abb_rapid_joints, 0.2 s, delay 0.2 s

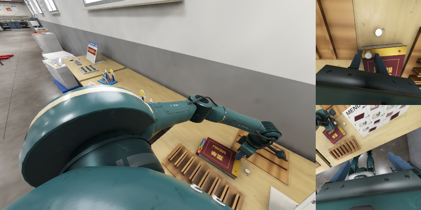R joints 139 43 -108 106 -52 97 -121, 375 -182 457, 0 0 -100, 0 -100 0, 110. L joints 72 7 -92 48 -101 74 -46, 569 65 49, 0 0 -100, -100 -2 0, 36. Torso joints 485. Base. Head 59 40. Camera 73 73 602, 40 65 -64, 86 -52 0
T_ROB_R: MoveAbsJ [139.4,43.5,-108.5,106.3,-52.1,97.1,-120.7], vmax, fine, tool0;
T_ROB_R: g_MoveTo 110.0;
T_ROB_L: MoveAbsJ [71.6,6.9,-92.4,48.0,-100.9,74.3,-46.1], vmax, fine, tool0;
T_ROB_L: g_MoveTo 35.7;
Set_torso [484.7];
Set_base [0.0,0.0,0.0];
Set_head [58.8,40.1];

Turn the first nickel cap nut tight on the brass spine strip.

T_ROB_R: MoveAbsJ [139.4,43.5,-108.4,106.2,-52.1,97.1,-120.7], vmax, fine, tool0;
T_ROB_L: MoveAbsJ [69.8,7.1,-88.0,48.5,-105.4,76.2,6.4], vmax, fine, tool0;
Set_base [-0.1,-0.1,0.0];
Set_head [58.7,40.1];
